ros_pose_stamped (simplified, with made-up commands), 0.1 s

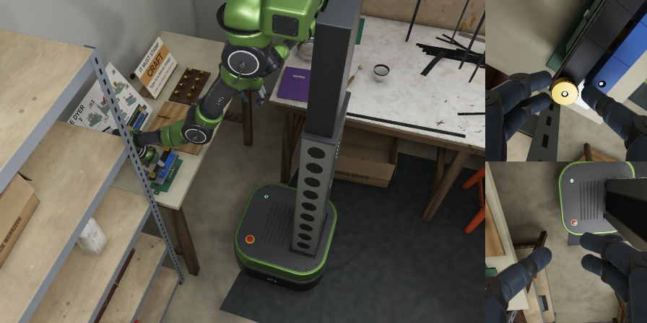R 195 -77 1051, 0 0 -100, -100 -1 0, 27, tips 0 -22 146, 12 21 147, -12 22 146. L 504 263 873, 0 0 -100, -88 -48 0, 28, tips 0 23 146, 12 -22 147, -12 -22 147. Base. Camera -238 1089 2369, 23 -54 -81, -94 -34 -4
right_pose: {position: {x: 0.1947, y: -0.0768, z: 1.0509}, orientation: {x: 0.712, y: -0.703, z: -0.002, w: 0.000}}
right_gripper: {position: 0.0268}
right_thumb: {thumb_x: 0.0000, thumb_y: -0.0225, thumb_z: 0.1458}
right_index: {index_x: 0.0115, index_y: 0.0212, index_z: 0.1466}
right_middle: {middle_x: -0.0115, middle_y: 0.0216, middle_z: 0.1462}
left_pose: {position: {x: 0.5037, y: 0.2632, z: 0.8732}, orientation: {x: -0.859, y: 0.511, z: 0.000, w: 0.002}}
left_gripper: {position: 0.0277}
left_thumb: {thumb_x: 0.0000, thumb_y: 0.0232, thumb_z: 0.1458}
left_index: {index_x: 0.0115, index_y: -0.0217, index_z: 0.1470}
left_middle: {middle_x: -0.0115, middle_y: -0.0215, middle_z: 0.1467}
base: {forward: 0.0000, left: 0.0000, turn_left: 0.000}

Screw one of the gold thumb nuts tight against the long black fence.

right_pose: {position: {x: 0.1946, y: -0.0770, z: 1.0509}, orientation: {x: 0.712, y: -0.703, z: -0.001, w: 0.001}}
right_gripper: {position: 0.0269}
right_thumb: {thumb_x: 0.0000, thumb_y: -0.0219, thumb_z: 0.1452}
right_index: {index_x: 0.0115, index_y: 0.0208, index_z: 0.1468}
right_middle: {middle_x: -0.0115, middle_y: 0.0220, middle_z: 0.1463}
left_pose: {position: {x: 0.5032, y: 0.2631, z: 0.8735}, orientation: {x: -0.885, y: 0.465, z: 0.000, w: -0.001}}
left_gripper: {position: 0.0276}
left_thumb: {thumb_x: 0.0000, thumb_y: 0.0233, thumb_z: 0.1458}
left_index: {index_x: 0.0115, index_y: -0.0218, index_z: 0.1470}
left_middle: {middle_x: -0.0115, middle_y: -0.0221, middle_z: 0.1467}
